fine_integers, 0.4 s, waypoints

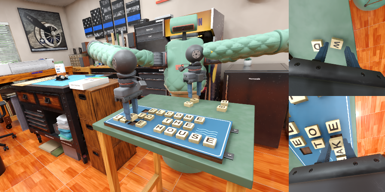R 882 -236 54, 0 0 -100, 92 -38 0, 35. L 611 28 46, 0 0 -100, -60 80 0, 46. Base. Camera 1390 -45 297, -92 -24 -30, -22 97 -10
88192,-23584,5401,26127,17423,-33,3502,61094,2850,4579,-9938,29791,16,4602,0,0,0

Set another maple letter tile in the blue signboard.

88259,-23569,4292,26125,17421,-38,2402,61073,2810,3382,-9941,29794,16,4602,-4,-1,2
